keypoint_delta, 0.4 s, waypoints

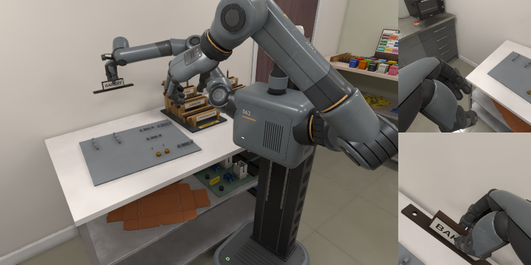R -468 408 1334, -8 100 1, -63 -6 77, 6, tips 17 35 123, 25 58 124, 6 57 124, -13 56 121. L -27 206 593, 4 85 53, 99 -10 9, 29, tips 17 -24 123, 26 -70 125, 6 -70 124, -15 -70 121. Base. Camera 728, -1 48 88, 100 3 0

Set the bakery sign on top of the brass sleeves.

R500500500497500505504500496t503525489i499485494m500494497r500497499 L500500500496500500505499501t500500500i500501500r500500500 B489500492
